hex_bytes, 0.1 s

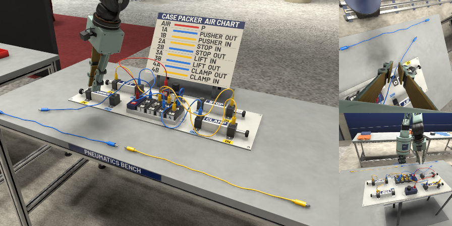R -271 424 963, -29 95 13, -56 -28 78, 21. Camera 567, 1 49 87, 100 -3 0

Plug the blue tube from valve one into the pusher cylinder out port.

85B85A85180589F8BEE13
